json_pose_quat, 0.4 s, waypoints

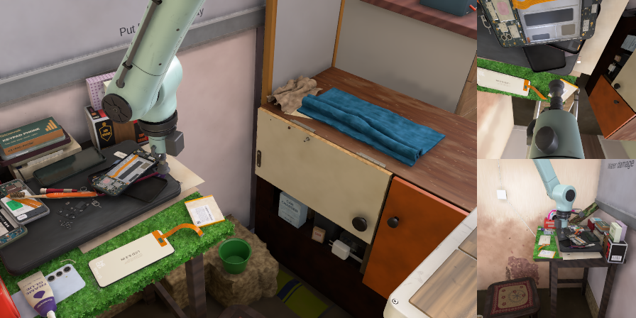R 859 144 76, 0 0 -100, 43 -91 0, 40. Camera 287 479 616, 58 -53 -62, -67 -74 1
{"arm": {"position": [0.859, 0.144, 0.076], "rotation": [0.001, -0.976, -0.218, -0.002], "gripper": 0.040}}

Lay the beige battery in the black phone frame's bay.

{"arm": {"position": [0.786, 0.111, 0.054], "rotation": [0.000, -0.976, -0.218, 0.001]}}
